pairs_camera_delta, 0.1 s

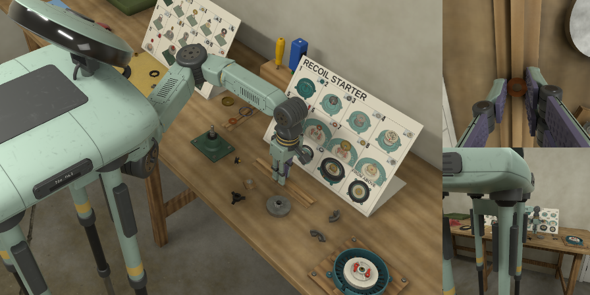R 183 81 1514, 0 70 71, -76 46 -46, 20. Base. Camera 1163, 0 -70 -71

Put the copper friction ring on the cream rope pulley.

position x=+0 y=-4 z=-4 grip=-3 | base forward=+0 left=+0 turn_left=+0.0
